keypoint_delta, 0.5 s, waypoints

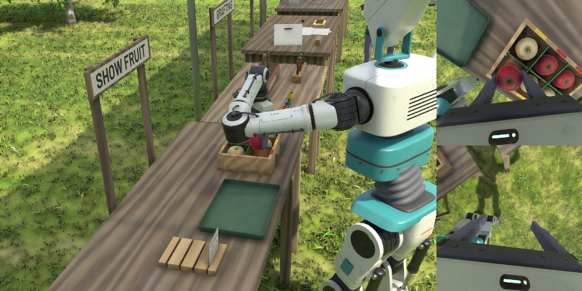R 624 599 1928, 0 100 0, 82 0 57, 128. L 116 812 1644, 0 100 0, -48 0 88, 66. Base. Camera 926, -2 45 89, 100 4 0

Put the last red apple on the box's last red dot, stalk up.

R500500500 L500522500502500496497500505
